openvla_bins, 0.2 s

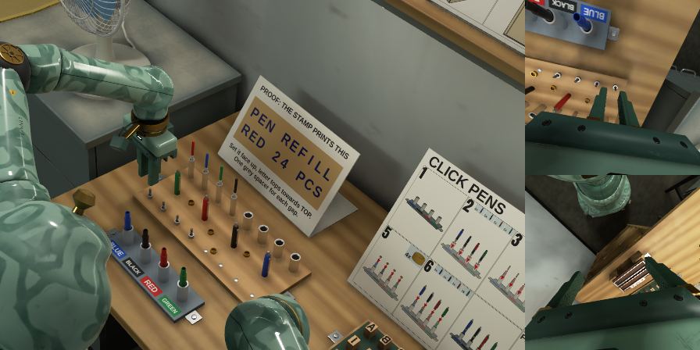R -16 323 1000, -10 73 68, -20 -68 70, 110. L -222 -1 1541, -12 73 67, -66 -56 50, 21. Base. Camera 1159, 10 -73 -68

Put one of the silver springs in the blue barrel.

128 128 128 128 128 128 255 127 135 144 127 128 128 48 128 128 128
